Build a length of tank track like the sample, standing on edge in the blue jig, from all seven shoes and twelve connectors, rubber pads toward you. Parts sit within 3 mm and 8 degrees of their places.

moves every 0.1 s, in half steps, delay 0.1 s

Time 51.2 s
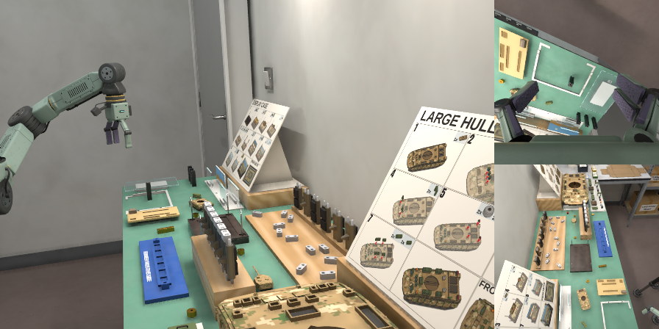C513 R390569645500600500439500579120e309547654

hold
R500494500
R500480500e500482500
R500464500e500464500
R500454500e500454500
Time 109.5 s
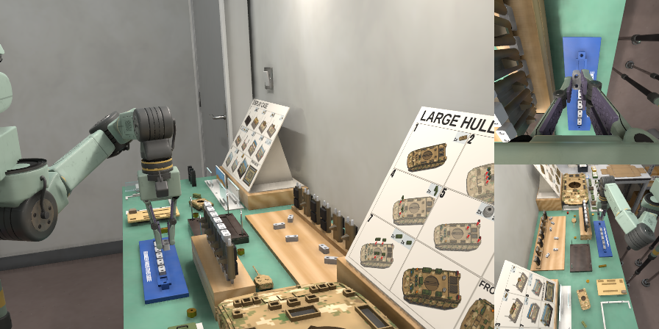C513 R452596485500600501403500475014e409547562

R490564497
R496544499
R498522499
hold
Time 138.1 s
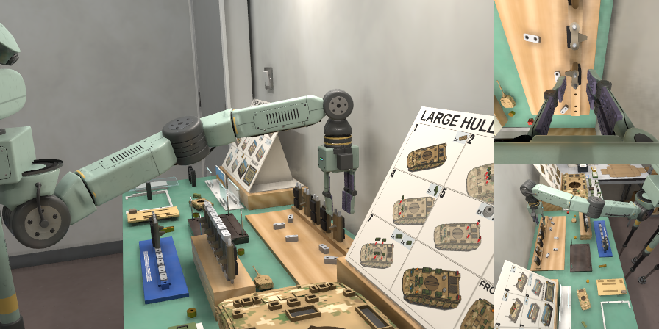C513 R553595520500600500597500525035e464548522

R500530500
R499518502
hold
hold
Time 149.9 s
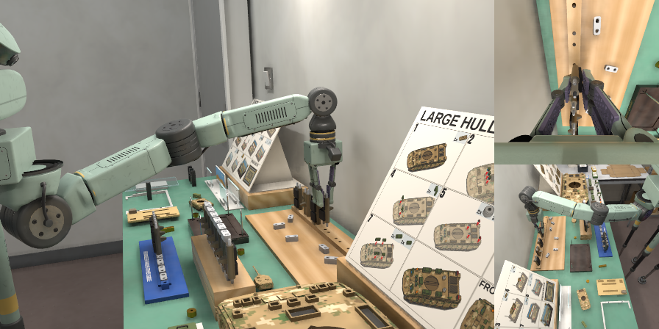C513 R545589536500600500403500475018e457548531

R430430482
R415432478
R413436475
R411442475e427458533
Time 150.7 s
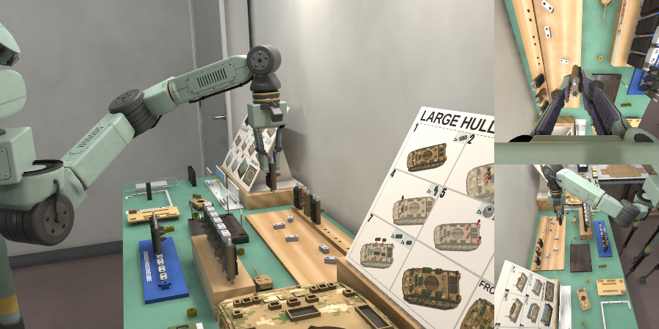C513 R510564526501600501403501475018e429532546

R398470471
R395480473
R394490470
R392498470e432524530
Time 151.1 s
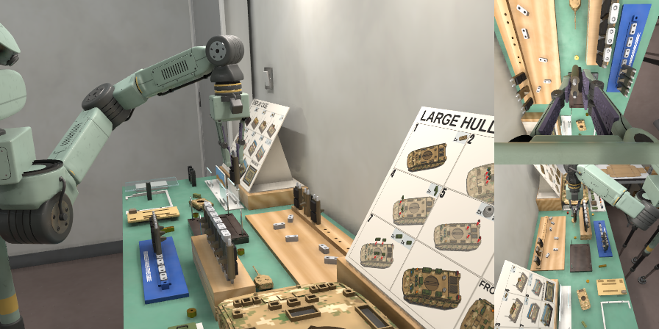C513 R485559519501600501403501475018e406528551

R394506470e438534531
R395518473
R398528471
R404542473e422526513
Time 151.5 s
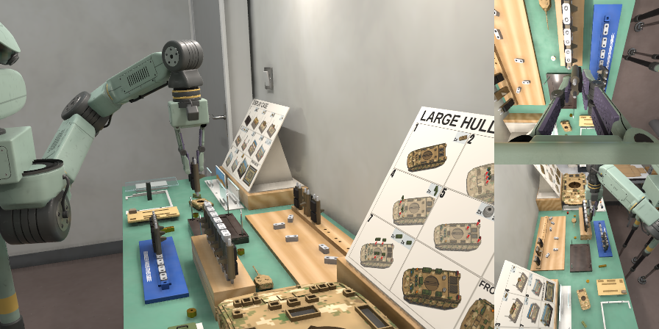C513 R462562512501600501403501475018e391534557

R413556475e420522506
R429572479e432532509
R446584486e449542512
R465588491
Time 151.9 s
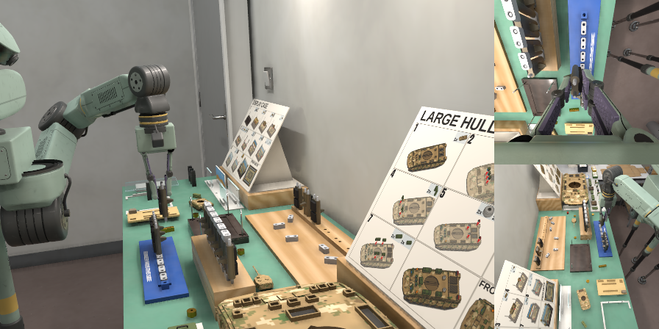C513 R447578508500600501403501475018e376541558

R481582493
R491566496
R496546499
R500524500
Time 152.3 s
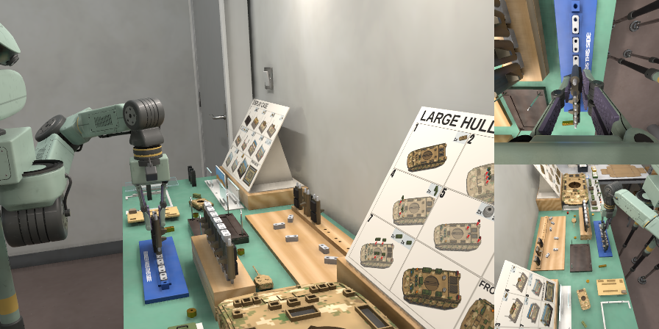C513 R444593507500600500403500475018e374548561

R500508500
R500500500
hold
hold
hold
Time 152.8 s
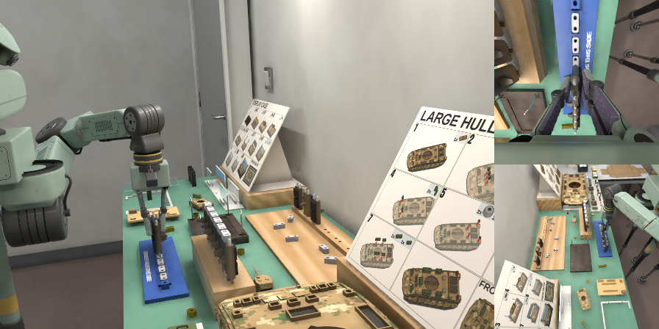C513 R444594507500600500403500475018e373549561

R499506504
R499514510
R500520508
R499522502
R500520500
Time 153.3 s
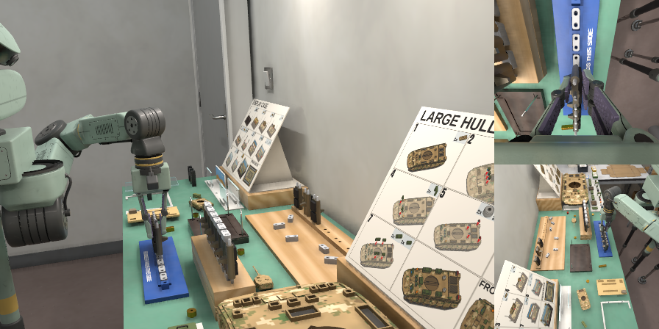C513 R444596508500600500403500475018e372551561

R500518500
R500512500
hold
hold
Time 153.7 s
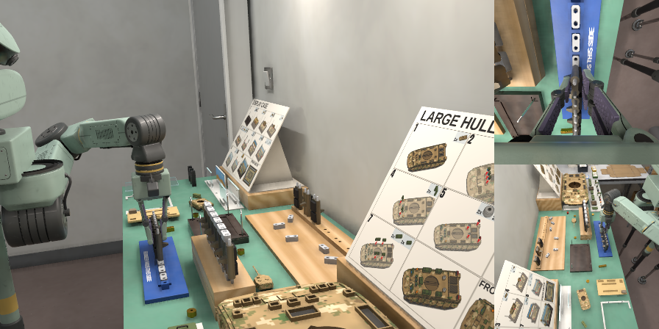C513 R444599508500600500403500475018e372552562

R500508500500500500510
hold
hold
hold
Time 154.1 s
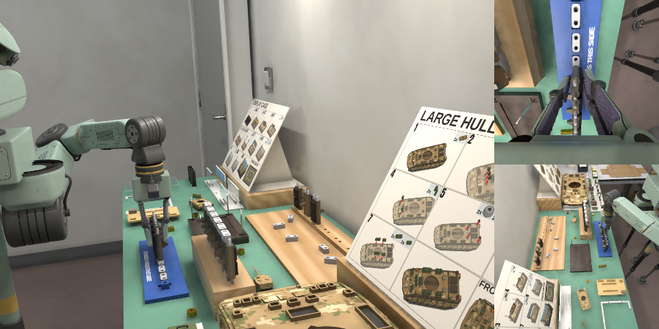C513 R444601508500600500403500475027e372553562

hold
hold
R500490500
R500472500
R502450501
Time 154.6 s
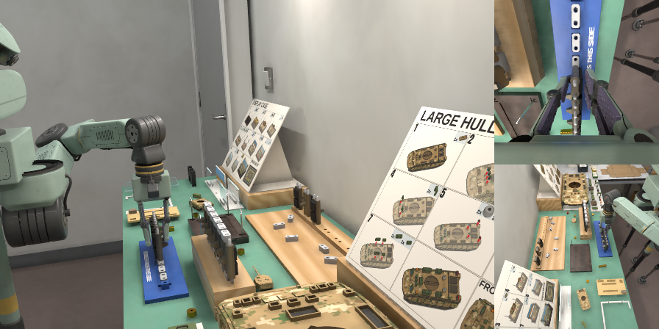C513 R444599508500600500403500475028e372552561

R507430504
R522422510e517458490
R544424520e534454490
R565430529499500502507
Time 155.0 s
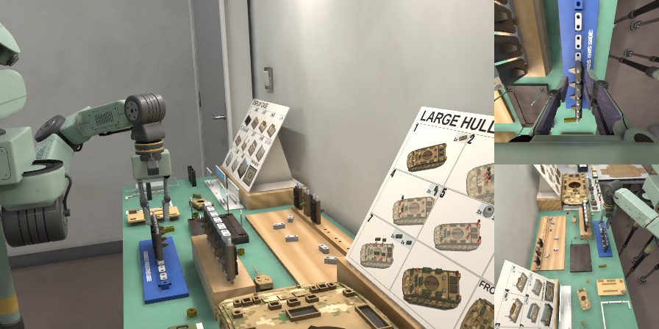C513 R446586509501600500403501475029e374546560

R580442535
R587456537
R593466541
R594478543
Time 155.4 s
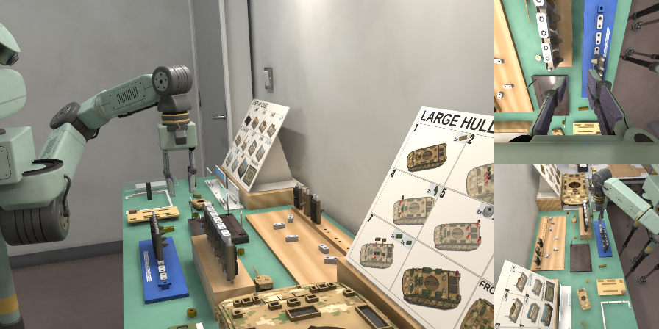C513 R465571517499600499403499475036e392538558

R595488541
R598494544
R598500544
R598506544
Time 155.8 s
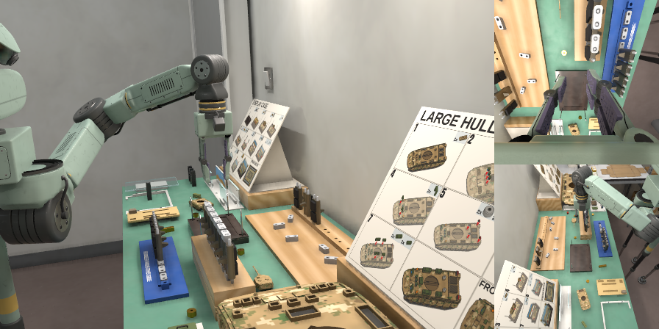C513 R485569527499600499403499475036e408537556

R597510542
R600514545
R598518544
R596522544
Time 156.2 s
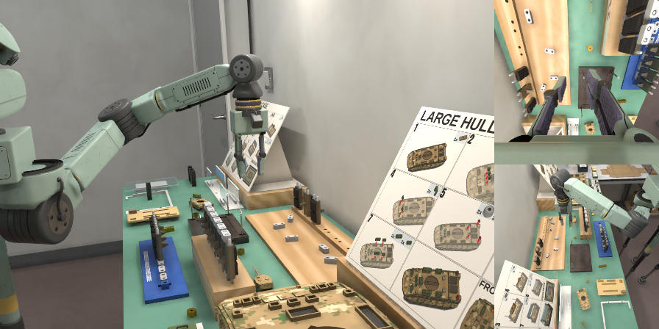C513 R504570535499600499403499475035e421538553

R595524541
R596528544
R596532544
R591536540
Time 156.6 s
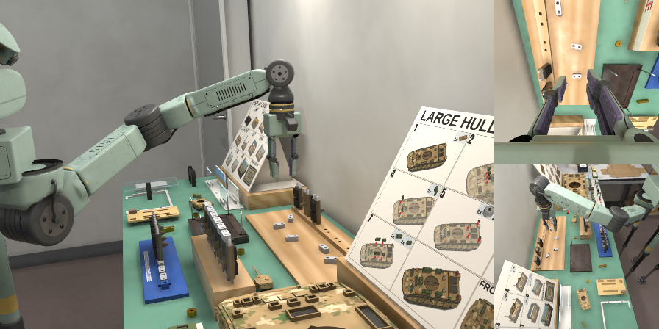C513 R525575545499600499403498475036e439542545

R582540536
R563544529
R537544516
R516536508
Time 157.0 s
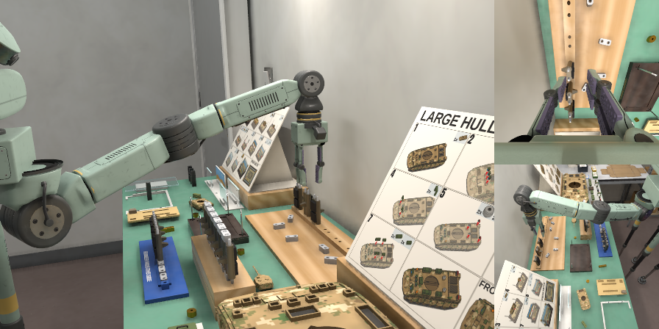C513 R541583552499600499403499475036e458547529

R505518505
hold
R502502501
hold
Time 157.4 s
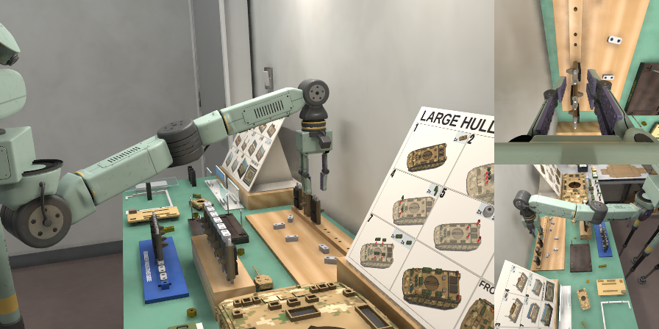C513 R543588553500600500403500475036e460550529

hold
hold
R500512500
R499526502
R499536502
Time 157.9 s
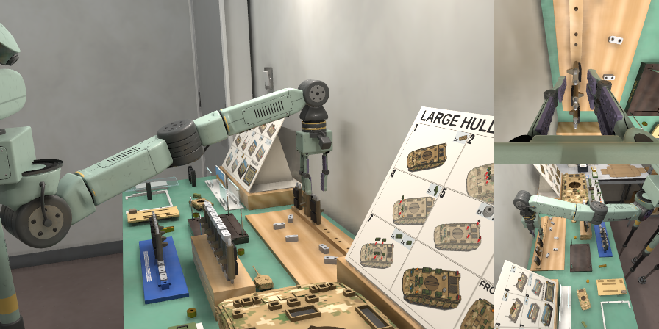C513 R543590553500600500403500475036e459551530

R500538500
R500536500
R499530502
R500516500
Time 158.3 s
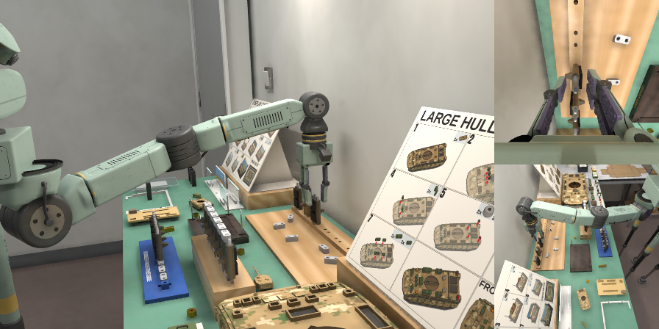C513 R543598553500600500403500475036e457555534

hold
hold
R500500500500500500464
hold
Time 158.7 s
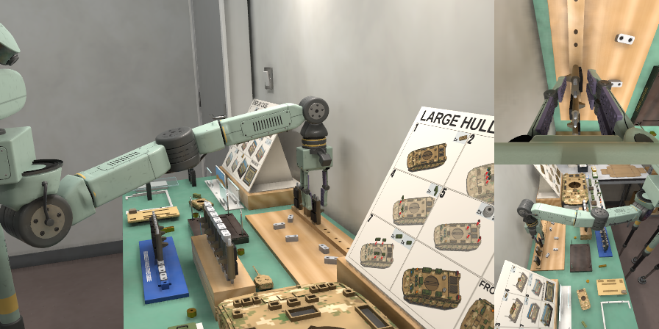C513 R543599553500600500403500475036e457555534

hold
hold
hold
hold
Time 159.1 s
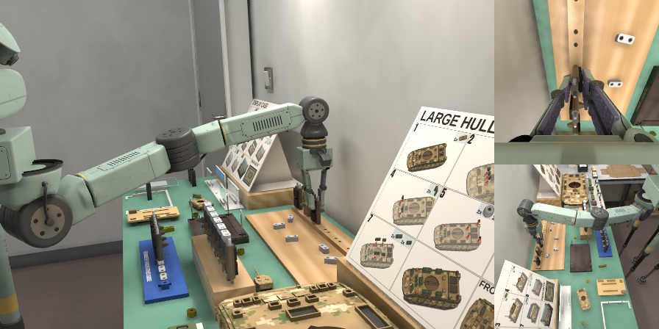C513 R543599553500600500403500475019e457555534

hold
hold
hold
hold
R500484500
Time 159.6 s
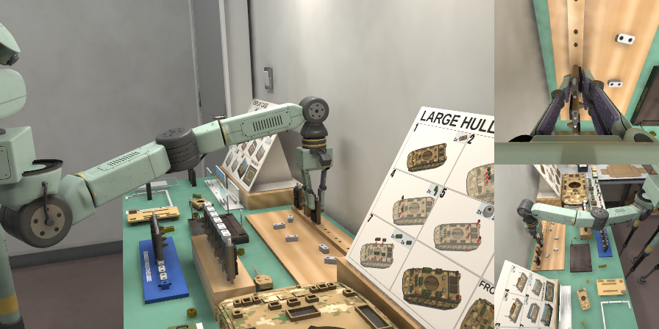C513 R543599553500600500403500475018e457555534

R498464499
R491446494
R481438487
R459434477
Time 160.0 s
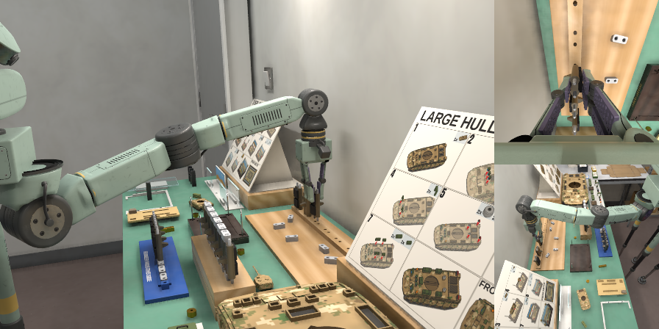C513 R543592553500600500403500475018e457552533

R435434464
R420438457
R417444454
R416448451
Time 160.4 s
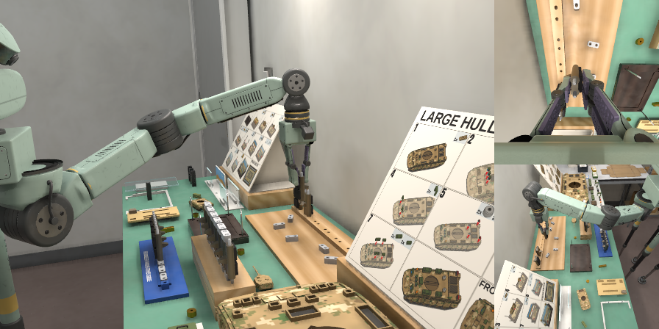C513 R530578546501600501403501475018e443544542

R415452453
R412456450
R410460448
R410466448e432474515
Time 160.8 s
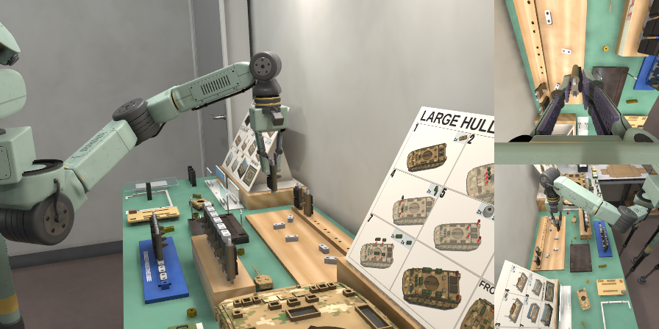C513 R509567533501600501403501475018e424536551

R406472447
R404478446
R408484447
R406490447
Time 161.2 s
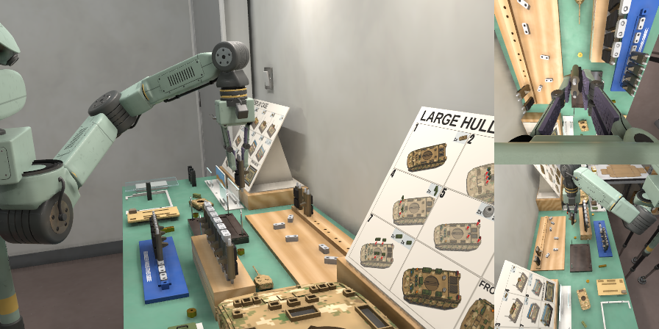C513 R491562523501600501403501475018e412532553

R404494446
R404498446
R406504447e451510512
R407510445
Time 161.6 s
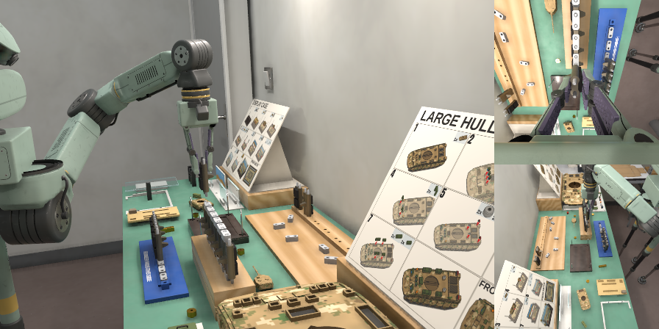C513 R468561510501600501403501475018e396532555

R408518447
R419532454
R435548462
R462570478
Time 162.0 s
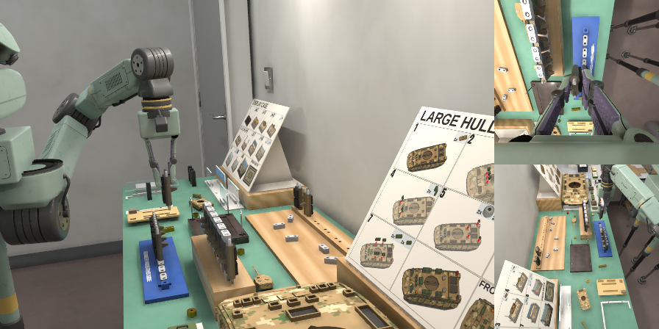C513 R450566499500600501403501475018e386535557

R487584493
R501588498e494536515
R501582498e493532513
R500568500e495528511
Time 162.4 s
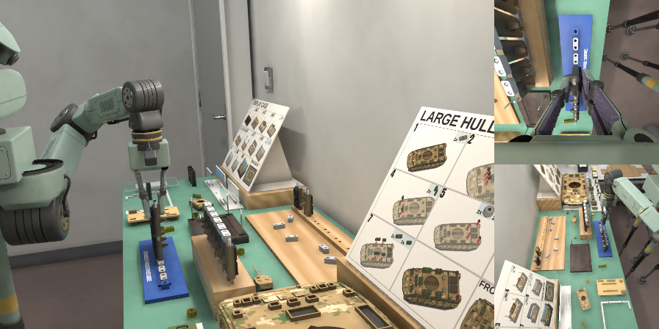C513 R447585497499600500403499475018e385542560

R500546500
R500524500
hold
hold
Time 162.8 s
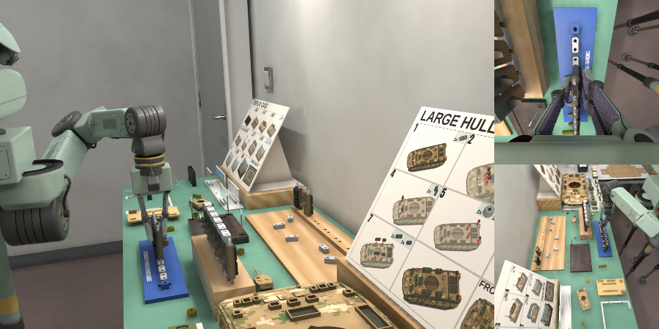C513 R447594497500600500403500475018e385545561

hold
hold
R499506504
R500512508
R500518508
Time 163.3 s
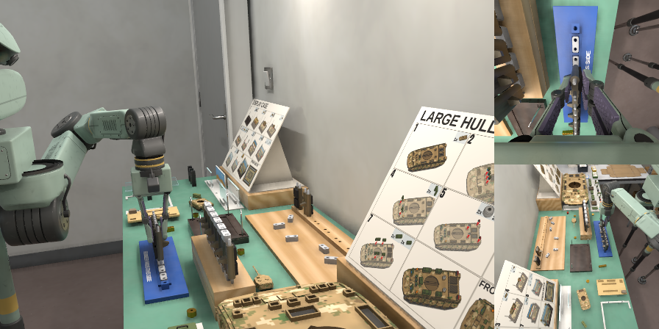C513 R447595498500600500403500475018e384546561

R499518504
R500518500
R501516498
R500510500
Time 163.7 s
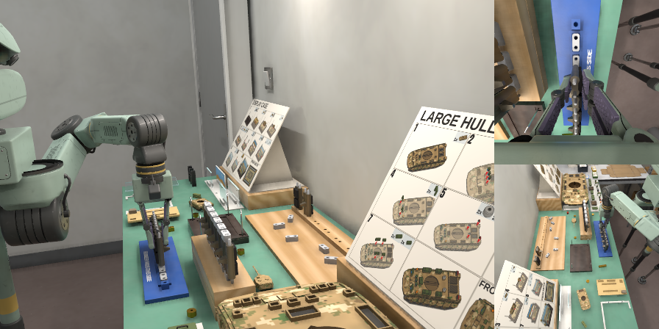C513 R446599498499600500403500475018e384548562

hold
hold
R500502500500500500510
hold
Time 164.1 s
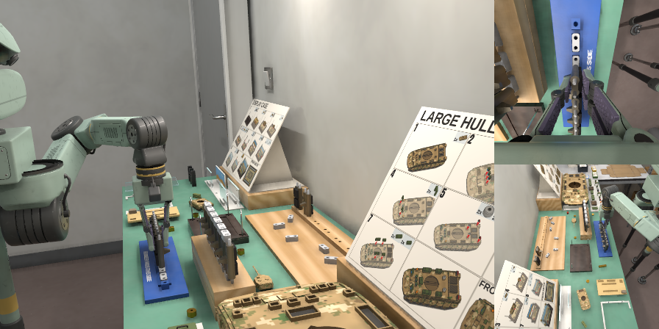C513 R446599498500600500403500475018e384548562

hold
hold
R500492500
R500478500
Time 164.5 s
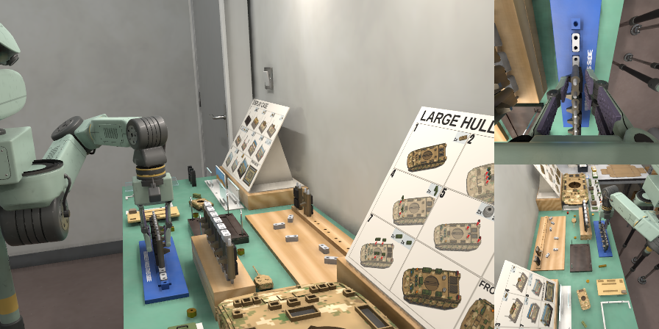C513 R446599498500600500403500475029e384548562

R500458500
R500438500
R508426502
R517422505500500500500
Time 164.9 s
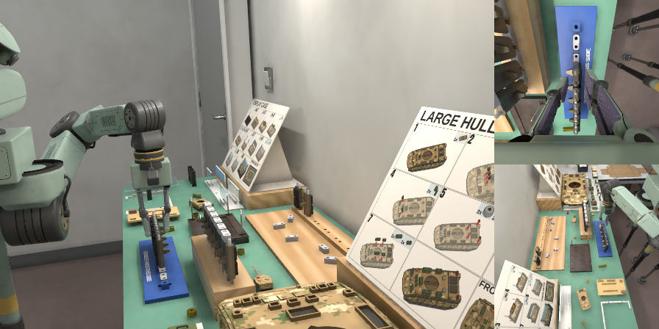C513 R447586499500600500403500475029e384544560

R533428507
R549434511e533462486
R550450513
R539468510
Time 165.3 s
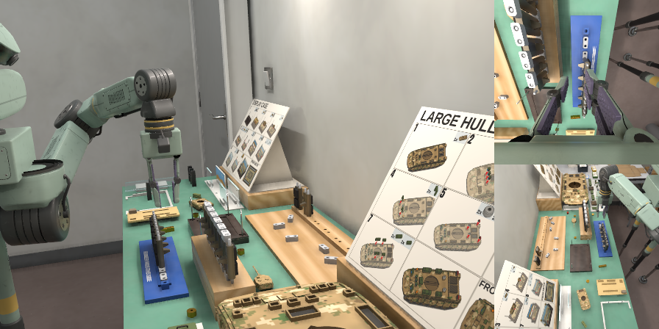C513 R455573500500600500403500475029e389538558

R523482506
R510494503
hold
R500500500
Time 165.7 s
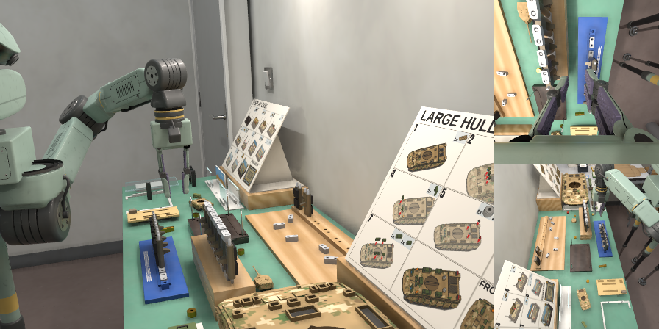C513 R459570502500600500403500475029e393535557

hold
B500502500
B500508500
B501516500
B502524500
B502530500
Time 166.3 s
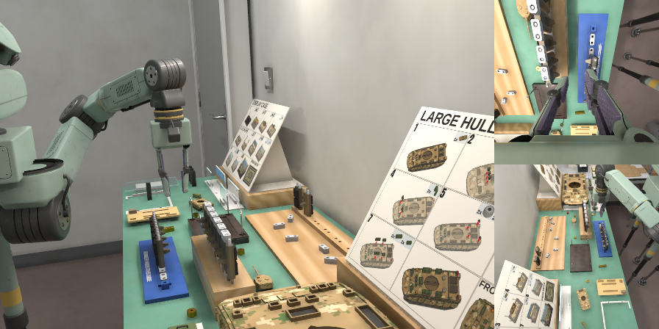C513 R458570506500600500403500475029e391535563

B502534500
B502537501
B502537501
B503535500
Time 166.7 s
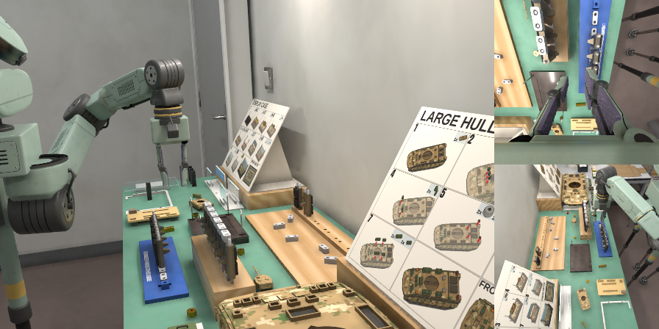C513 R455570521500600500403500475029e388535579

B503531500
B502526500
B501519500
B500511500
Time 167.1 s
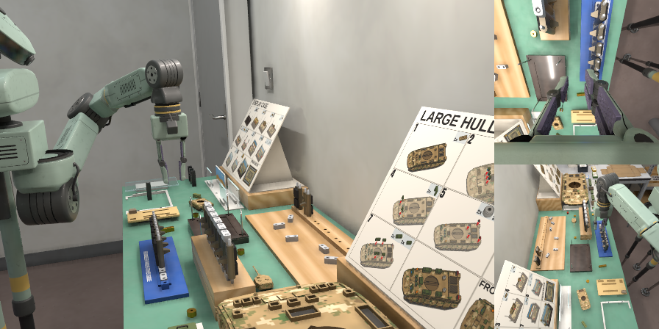C513 R453570533500600500403500475029e386535589

hold
hold
R517502505500500500507 B500500500
R538504514500496500500
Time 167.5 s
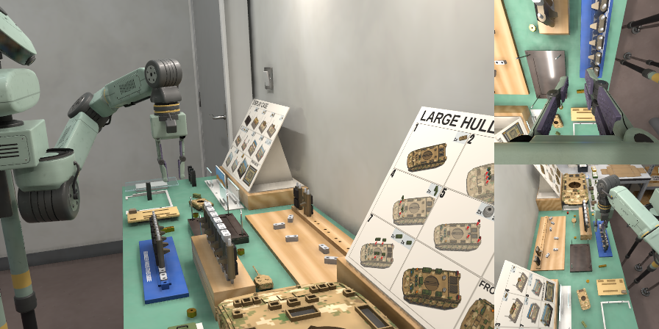C513 R452570536500600500403500475029e385535591

R562508524500482500500
R581510531500464500500
R579508529500442500500e544492491
R571508527501422498500e543498493
